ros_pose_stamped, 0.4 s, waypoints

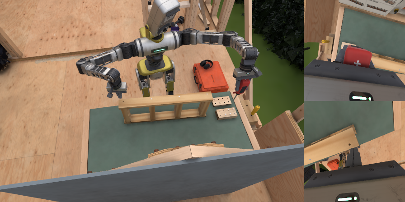R 360 -334 300, 0 0 -100, -34 -94 0, 0. L 577 343 395, 37 -6 -93, -15 -99 0, 42. Base. Camera 1061 -282 1317, -51 11 -85, 27 96 -4
right_pose: {position: {x: 0.3599, y: -0.3341, z: 0.2998}, orientation: {x: 0.985, y: -0.172, z: 0.000, w: 0.001}}
right_gripper: {position: 0.0000}
left_pose: {position: {x: 0.5766, y: 0.3434, z: 0.3949}, orientation: {x: 0.979, y: -0.074, z: 0.189, w: 0.015}}
left_gripper: {position: 0.0418}
base: {forward: 0.0000, left: 0.0000, turn_left: 0.000}

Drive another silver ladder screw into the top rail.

right_pose: {position: {x: 0.3595, y: -0.3342, z: 0.2995}, orientation: {x: 0.985, y: -0.172, z: 0.000, w: 0.001}}
right_gripper: {position: 0.0050}
left_pose: {position: {x: 0.5777, y: 0.3463, z: 0.2406}, orientation: {x: 0.979, y: -0.074, z: 0.189, w: 0.015}}
left_gripper: {position: 0.0199}
